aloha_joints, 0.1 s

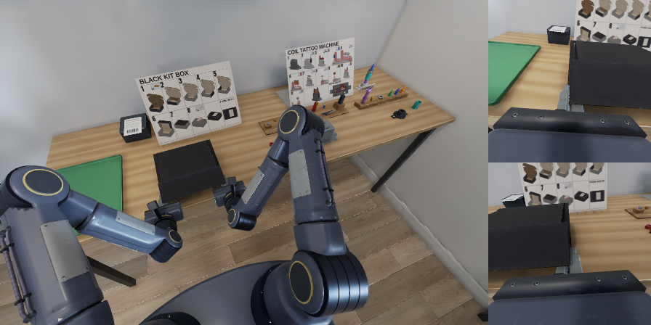R joints 12 69 18 127 8 -88 142, 504 -116 61, 93 0 -36, 0 -100 1, 2. L joints 7 69 15 127 11 -88 146, 503 111 61, 93 1 -36, 1 -100 -1, 2. Torso joints 538. Base. Camera 44 -27 746, 58 -22 -78, -36 -93 0
[0.118, 1.201, 0.260, 2.217, 0.192, -1.530, 2.554, 0.02, 0.209, 1.209, 0.317, 2.223, 0.131, -1.527, 2.481, 0.02, 0.538, 0.000, 0.000, 0.000]

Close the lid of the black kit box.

[0.126, 1.301, 0.210, 2.166, 0.103, -1.627, 2.583, 0.00, 0.217, 1.304, 0.265, 2.172, 0.032, -1.615, 2.510, 0.00, 0.538, 0.000, 0.000, 0.000]
